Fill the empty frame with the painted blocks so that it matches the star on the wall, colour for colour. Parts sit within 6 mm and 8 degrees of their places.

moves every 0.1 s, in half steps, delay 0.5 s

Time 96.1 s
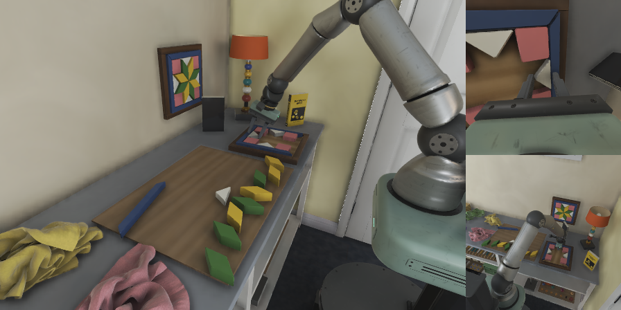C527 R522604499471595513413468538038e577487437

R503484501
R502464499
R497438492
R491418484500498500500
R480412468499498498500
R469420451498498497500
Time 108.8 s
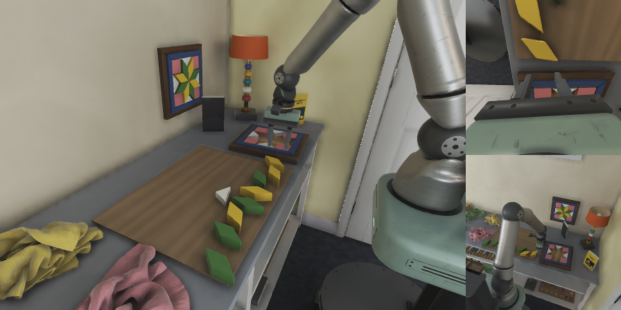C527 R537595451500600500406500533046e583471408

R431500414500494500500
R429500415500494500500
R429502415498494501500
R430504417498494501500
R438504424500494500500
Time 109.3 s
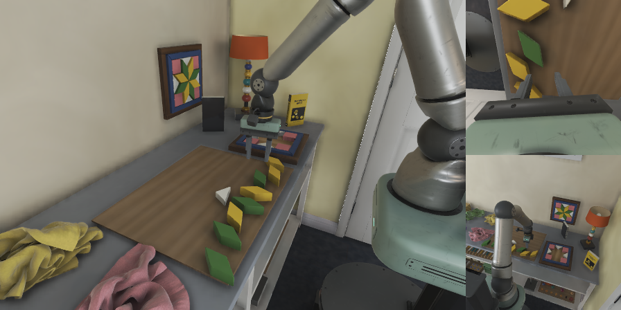C527 R517595427500600500404500528046e576473399

R451510439
R475516467
R489518488498498501500
R496512498
hold
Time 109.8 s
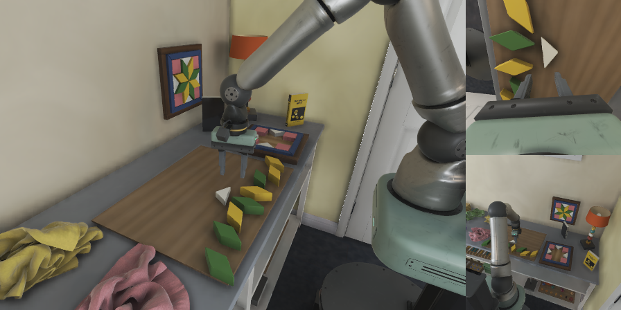C527 R498595404500600500403500522046e567478389

hold
hold
R500508500
R500516500501500502500
R500526500
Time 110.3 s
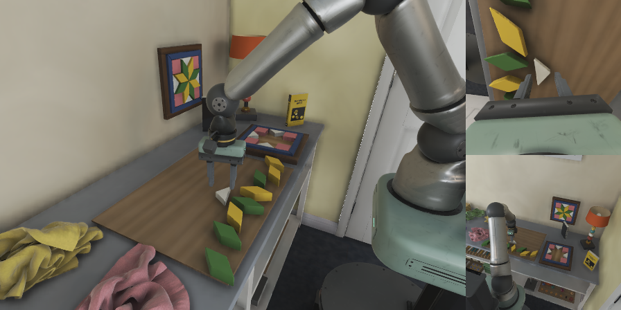C527 R493599397500600499402500520046e561482386

R501530502
R501526502
R502514499
R502506499
R500502500
hold
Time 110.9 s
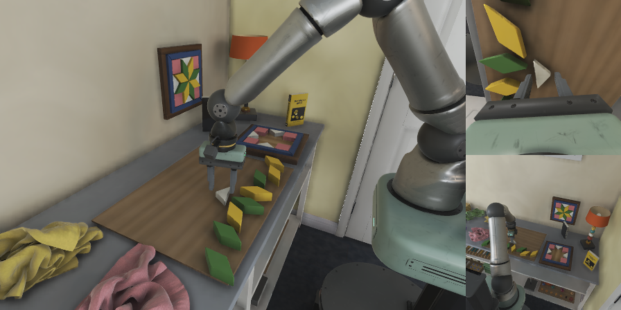C527 R493603397499600500402499520046e560484385

hold
R500500500500500500482
hold
hold
hold
R500498500500500500494
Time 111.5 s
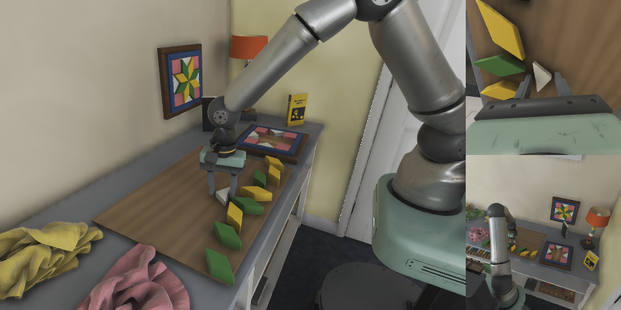C527 R493606398499600500402499520046e558485386

R501486502
R505470507
R519458528500502500500
R535452551502504499500
R546460570500506500500
R554476579499506498500
R558490584499506498500
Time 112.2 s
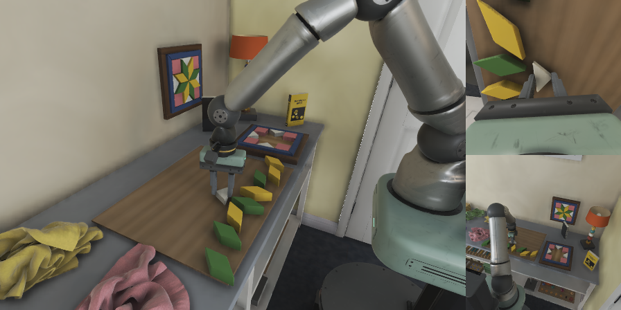C527 R493605398499600500402499520033e559485386

R558496584500506500500
R556498585500506500500
R556500585502504499500
R558500584502504499500
R558500584500506500500
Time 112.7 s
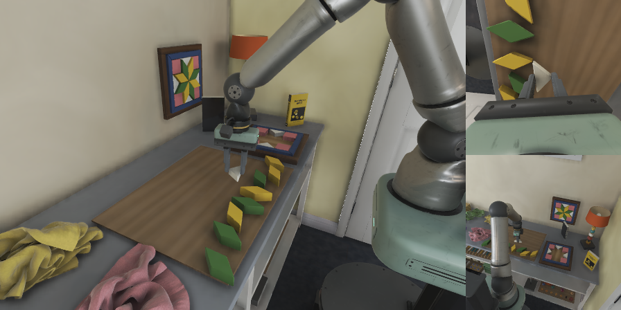C527 R503595413499600500403499524033e569477392

R556500585500506500500
R558500584500506500500
R558500584500506500500
R556500585502506499500
R556500585502506499500
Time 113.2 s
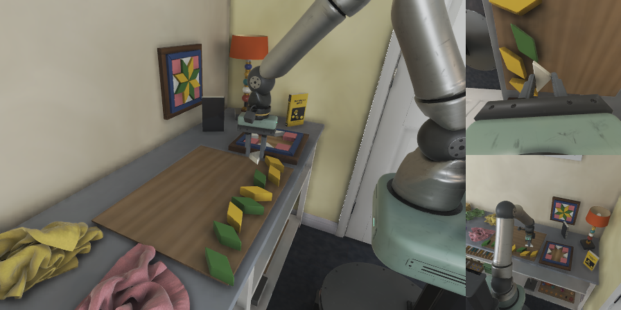C527 R519594436500600500404500529033e575473401

R558502584500506500500e515506546
R558506584500506500500e514510549
R554510582500506500500
R547520572
R540528558500504500500
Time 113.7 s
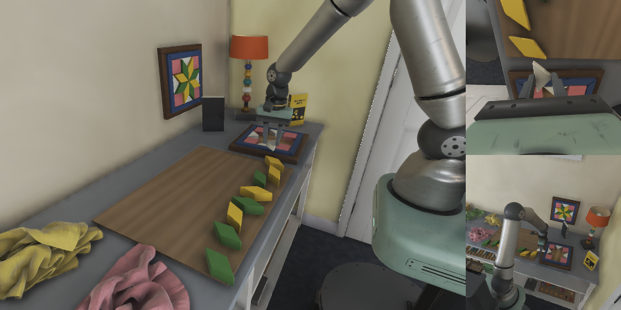C527 R535594460499600500406500535033e580473411

R523530533
R508526512
R500516500502500499500
R499508498
hold
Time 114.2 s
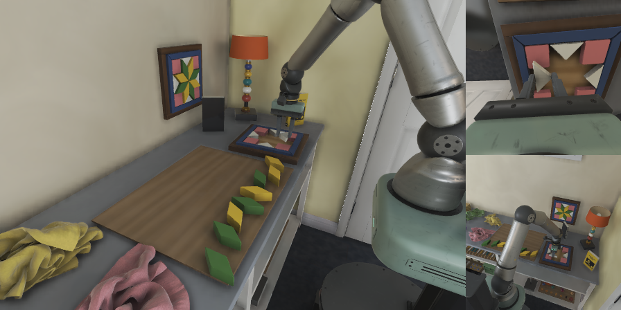C527 R550597482499600500408500539033e582476424

hold
R500500500
hold
hold
R501506502
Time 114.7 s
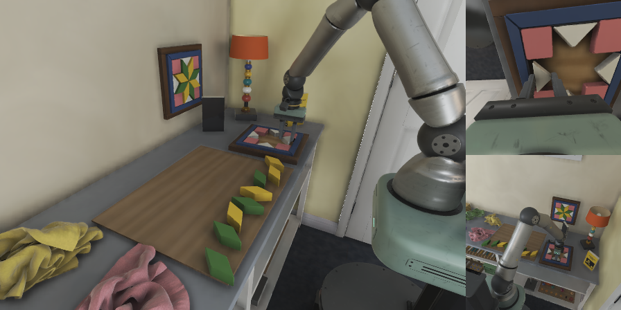C527 R553602486500600500409500540033e581480428

R502510503498500501500
R502510503
R501508502
R500508500
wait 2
R500504500500500500510
R500504500500500500505
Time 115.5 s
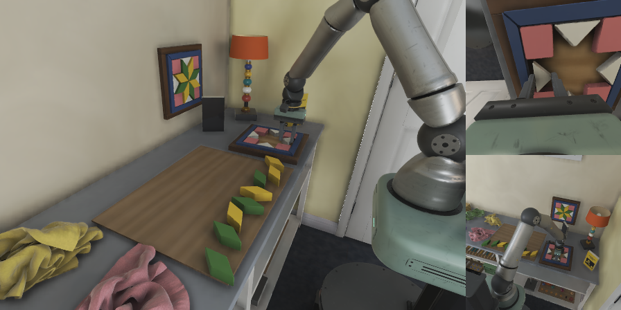C527 R553604487499600499409500540033e580481430

hold
hold
R500498500496500491500
R500494500490500478500
R499494498486500469500
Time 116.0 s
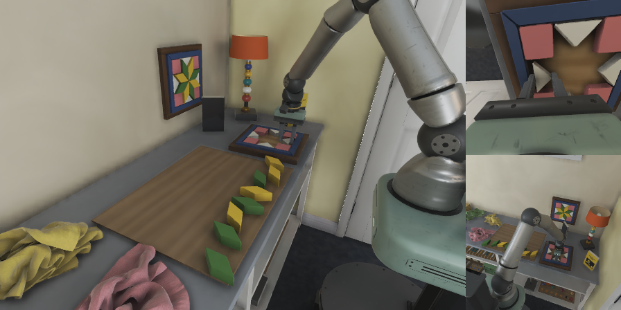C527 R553605487500600500409500540039e580481430

R502494499485500464500
R503496498487500470500
R509498496493500483500
R514500495497500492500
R514500495
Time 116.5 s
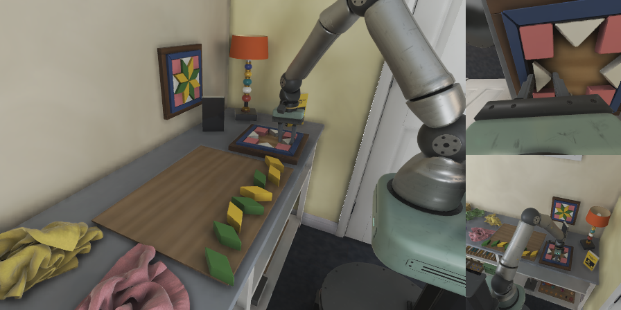C527 R553605487507600496409508540038e576483430

R511502495
hold
R502500499
R498498501
hold
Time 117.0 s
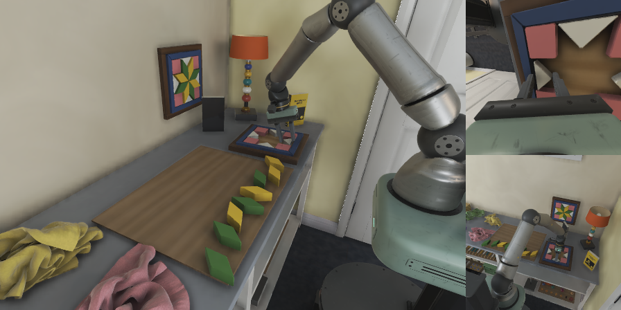C527 R555604486529595487413532538038e568490431

R498500501
hold
hold
R498486501500500500508
R495470496
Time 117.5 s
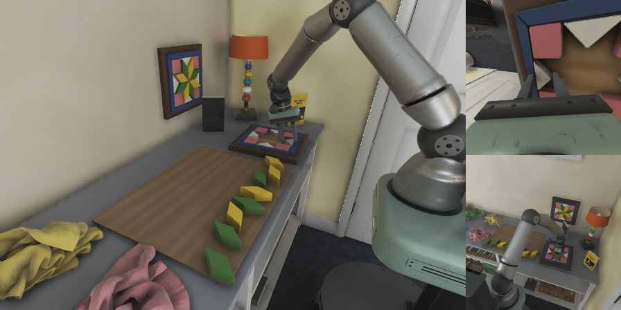C527 R556604485529595487413532538038e569489431

R482456471501498504500
R469454441501494509500
R460464421502492511500
R454480413502492511500
R452492409502492511500
R452498406504492512500
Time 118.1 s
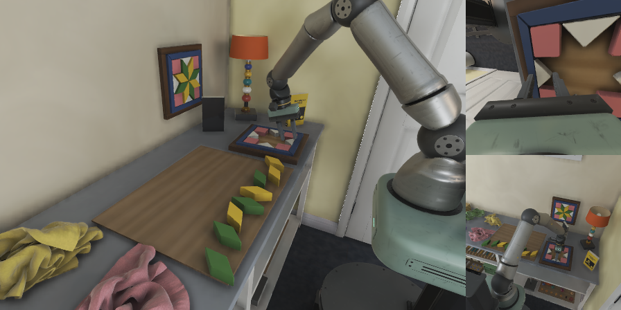C527 R556601485529595487413532538038e569488430

R452500406504492512500
R452500406504494512500
R451500408504494512500
R452500409504492512500
R454502408504492512500
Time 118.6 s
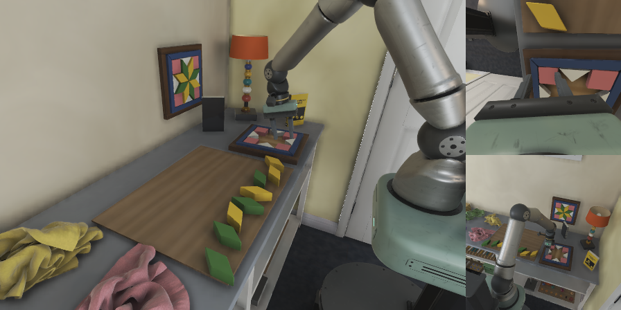C527 R545593464520597491408522533046e575477415

R454502408504492512500
R457504416505492511500
R463508428504494509500
R477514455502496506500
R490518482
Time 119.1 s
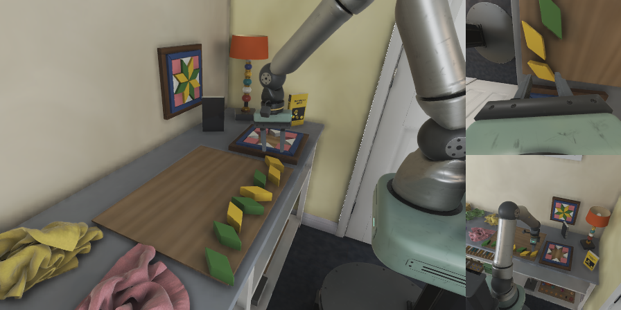C527 R531593438509599496404510527046e579472403

R497514495
R502508499
hold
hold
R498500501
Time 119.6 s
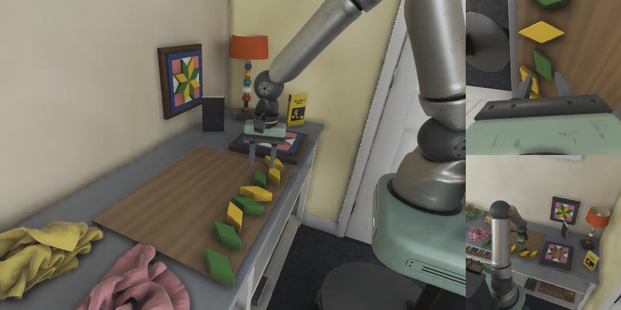C527 R521595418500600500402500521046e579471394

hold
hold
R500506500
R502516499
R502526499
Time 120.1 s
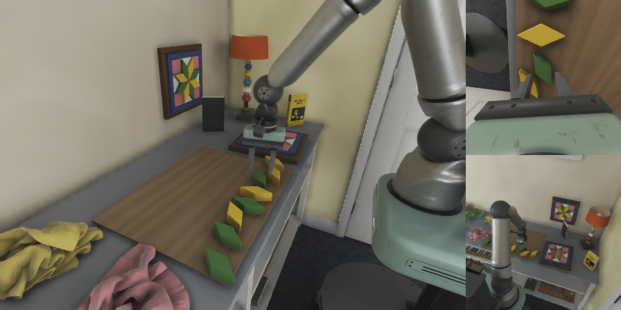C527 R521597417500600500402500521046e577472394

R500528500
R500524500
R500514500
R500506500
hold
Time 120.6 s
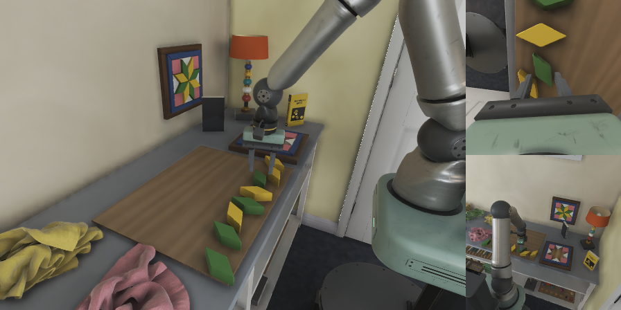C527 R521599417500600500402500521046e576472395

hold
R500500500500500500484
hold
hold
hold
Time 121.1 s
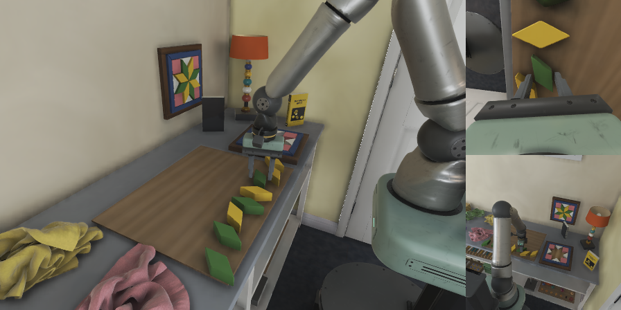C527 R521604417500600500402500521046e573474395

R498492501
R499478503500500500493
R505462521500502500504
R512450550500504500500
R517454578500506500500
R521470595500506500500
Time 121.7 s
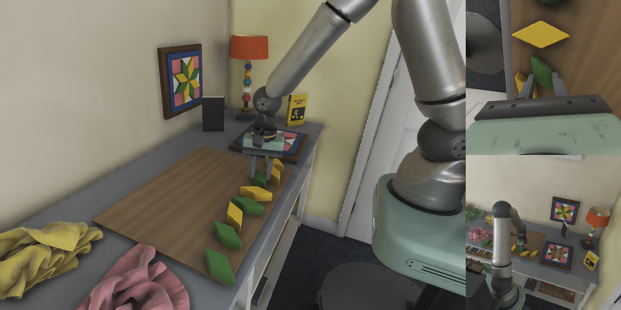C527 R521604417500600500402500521035e573474395

R522486602500506500500
R523494603500508500500
R523498603500508500500
R523500603500506500500
R524500602500506500500
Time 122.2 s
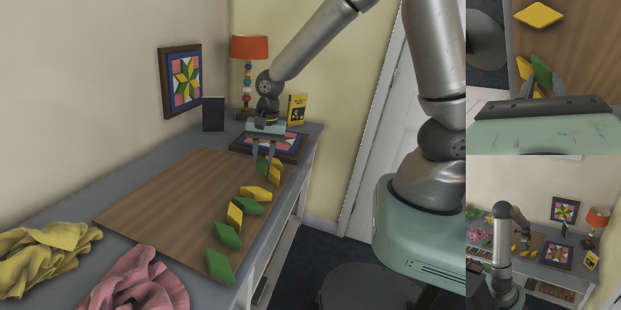C527 R523594428500600500403500523035e579471398

R524500602503508501500
R523500603503508501500
R523500603500506500500
R523502603500506500500
R522502602500508500500
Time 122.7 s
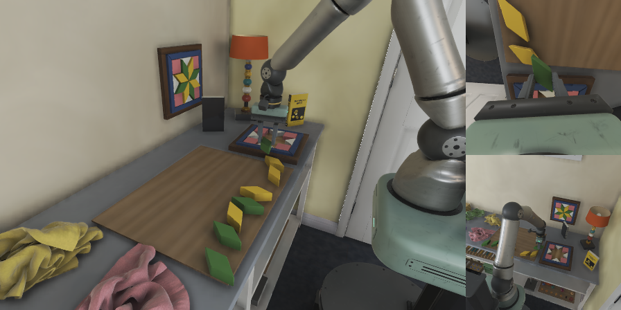C527 R529592456500600499404500530035e578473409

R521506597500508500500
R520510588501506502500
R515516565503504501500
R507522532
R501520509
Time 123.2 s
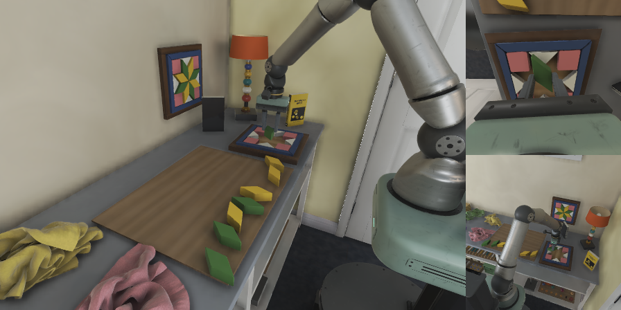C527 R536592485500600500407500536035e576480424

R501510502500500500500
R500504500
hold
hold
hold
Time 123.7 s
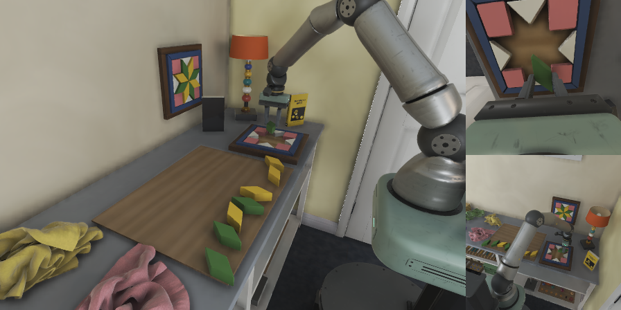C527 R540595504500600500409500541035e574488436

R500502500
R499506498
R499508498
R499510498
R500510500
R501510502
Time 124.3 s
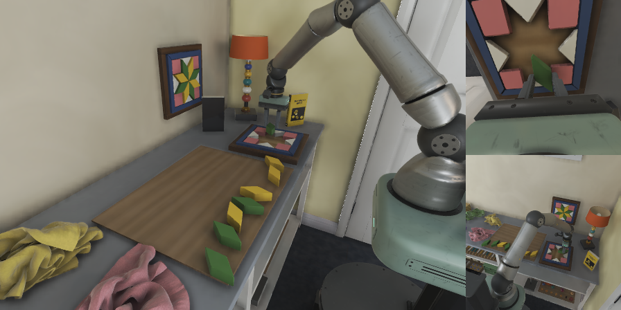C527 R540597505500600500409500541035e574489436

R499510503
R499510503
R501510504
R501510504
R499508503
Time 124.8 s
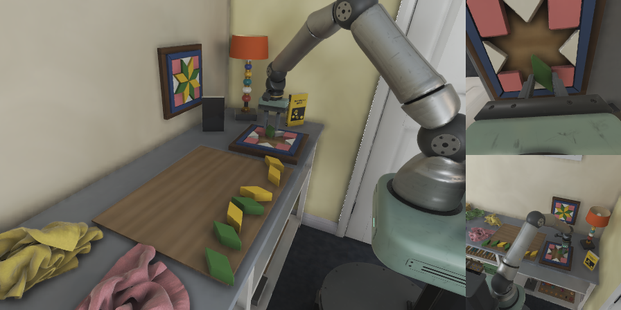C527 R540600505500600500409500541035e573490437

R500506500
hold
hold
R500502500499500498512
hold
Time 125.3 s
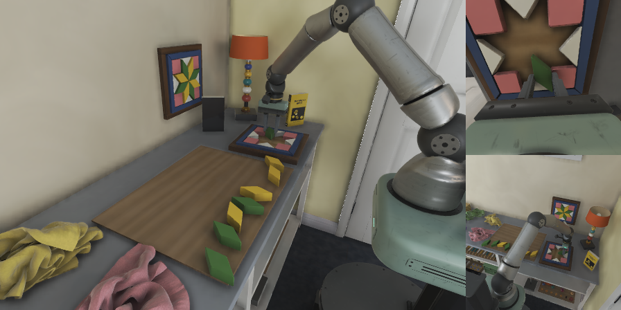C527 R540602506500600500409500541035e572492439

hold
hold
R501492497
R500478493501498502500
R497464475501490502500
R495460443500480500500
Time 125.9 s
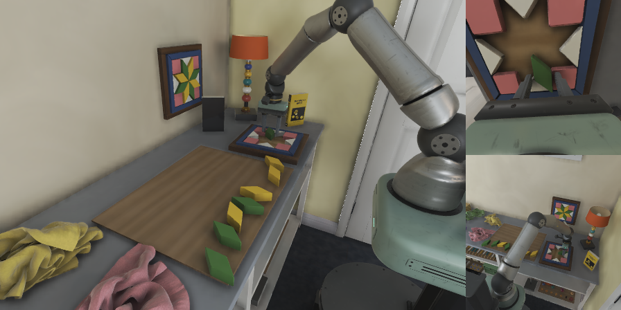C527 R540603506501600500409501541047e572492439

R490464415499470498500
R488476399499466498500
R488488394500464500500
R489496393500462500500
R489498393498462501500
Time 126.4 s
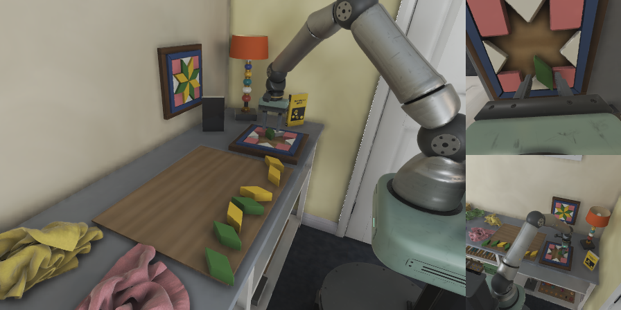C527 R540599503500600500407500538047e573489436

R489500393497462499500
R489500393499464498500
R489500396500464500500
R491500395500462500500
R489502393500462500500
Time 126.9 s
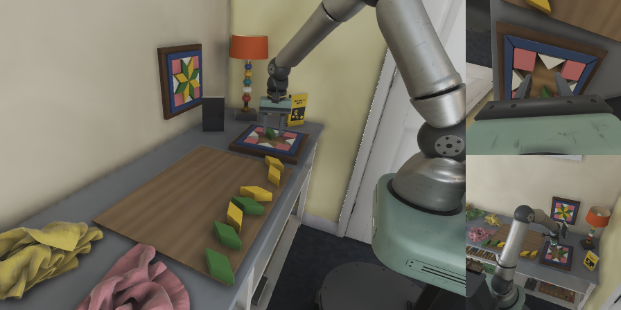C527 R537593476500600500400500506047e579477420

R489502396500464500500
R490504408499468498500
R492510428497476499500
R494516460498486501500
R499518484
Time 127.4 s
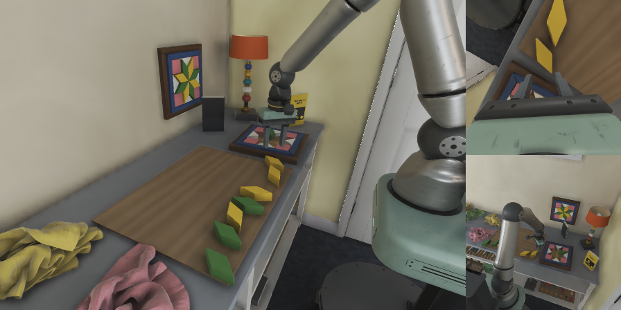C527 R534593447500600500405500470047e585470408

R501512497
R500506500500500500500
hold
R500500500
hold
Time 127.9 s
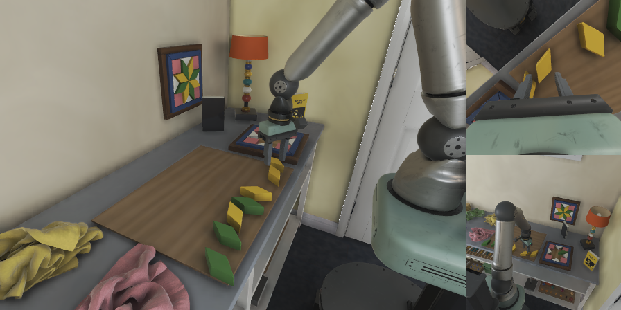C527 R532595425500600500415500447047e586468401

hold
R500508500
R500516500
R500524500
R500528500
R500524500
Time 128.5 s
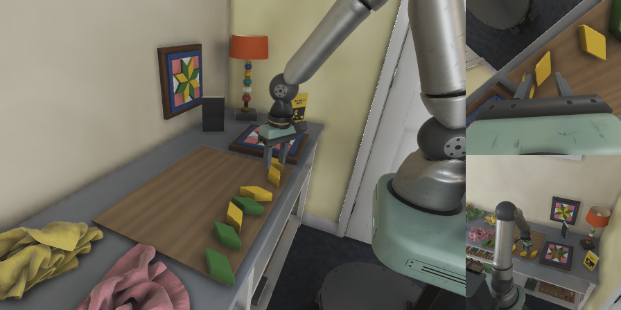C527 R532597424500600500416500446047e585469401

R500514500
R500506500
hold
hold
R500500500500500500483
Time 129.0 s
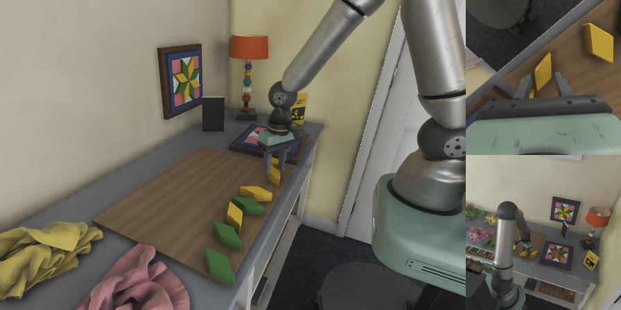C527 R532602424500600500416500446047e581471403

hold
hold
hold
R501498502
R501484502500500500493
R501470509500498500504
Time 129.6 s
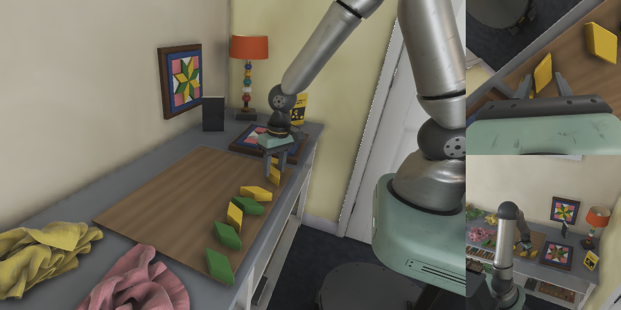C527 R532604424500600500416500446038e580471403

R499454534500492500500
R497448563500486500500
R497458584500482500500
R498474599500478500500
R497488604500478500500
R497496604500478500500
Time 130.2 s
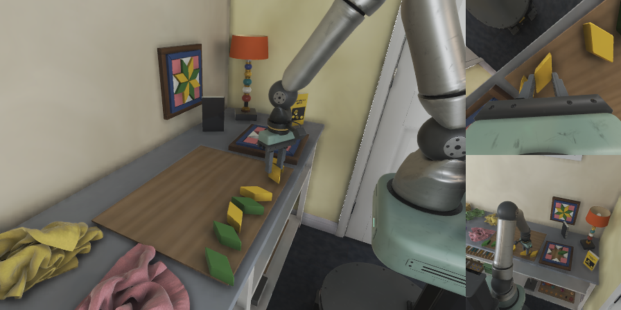C527 R532600425500600500416500446035e583470403

R498500606502478499500
R498500606502476499500
R497500604500476500500
R497500604500478500500
R498502606501478502500
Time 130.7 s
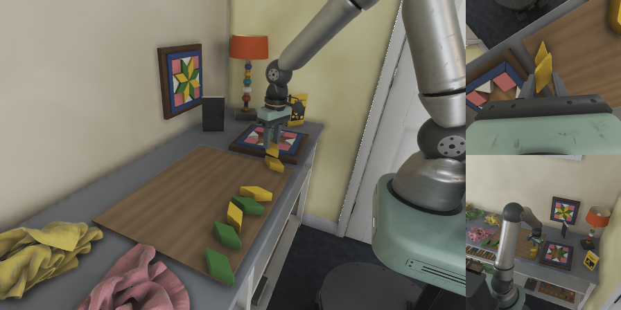C527 R531591449500600500427499432035e586470411

R498502603501478502500
R498504596500480500500
R497508580502482499500
R499514552503488501500
R500518522
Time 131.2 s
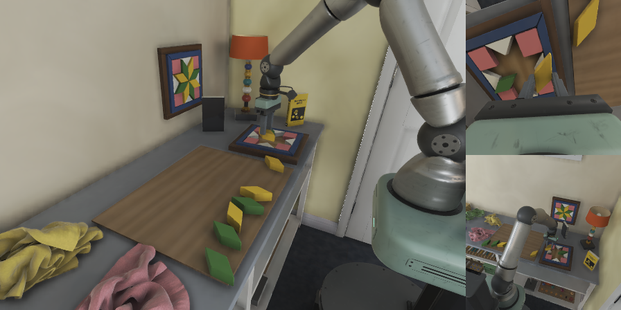C527 R530591478501600499444500417035e582478427

R499514506
R498508501500500500500
hold
hold
R501500497
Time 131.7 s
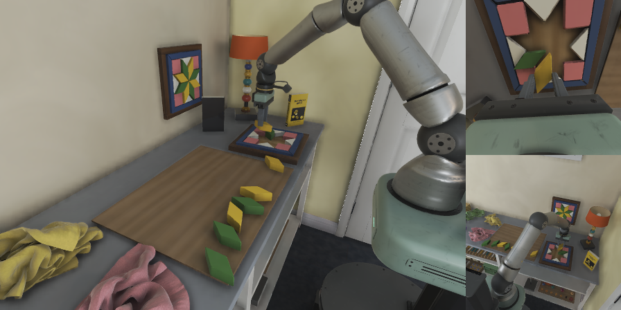C527 R530593501500600500459500409035e579488441

hold
hold
R500502500
R500506500
R500510500498498501500
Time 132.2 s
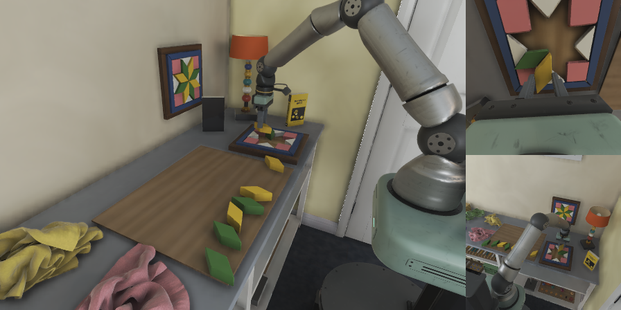C527 R530595502500600500459500409035e579489442

R501512497
R502510496500500500500
R501508494
R501508497
R499510498
R500510500
